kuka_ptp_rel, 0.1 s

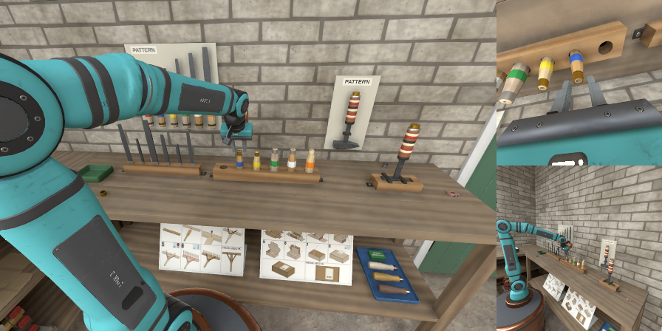R joints 43 -13 119 10 51 -24, 474 -347 133, 37 -17 -91, 40 92 0, 31. Camera -296 -140 507, 83 -26 -49, -31 -95 -1

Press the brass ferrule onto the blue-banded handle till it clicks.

PTP_REL {A1 -0.60, A2 1.39, A3 -1.88, A4 -1.83, A5 4.41, A6 1.47}
